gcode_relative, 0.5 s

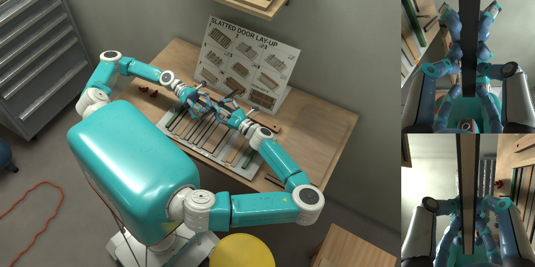R 413 -2 984, 1 100 0, -70 0 -71, 27, tips 0 -20 121, 20 0 122, 0 20 122, -20 0 122. L 361 13 982, 0 -100 0, 70 0 71, 36, tips 0 25 122, 24 0 122, 0 -24 122, -25 0 122. Base. Camera -163 -552 2005, 36 41 -84, 73 -69 -3

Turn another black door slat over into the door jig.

T1 G91 G1 X-1.9 Y-20.6 Z-12.5 A-11.8 B-1.4 C2.0 S12.2
T2 G91 G1 X-1.3 Y70.7 Z0.6 A12.3 B0.1 C-0.3 S44.4
T2 M100 (thumb) 0.0 3.0 1.0
T2 M100 (index) 3.7 0.0 1.0
T2 M100 (middle) 0.0 -4.5 1.1
T2 M100 (ring) -2.6 0.0 1.0
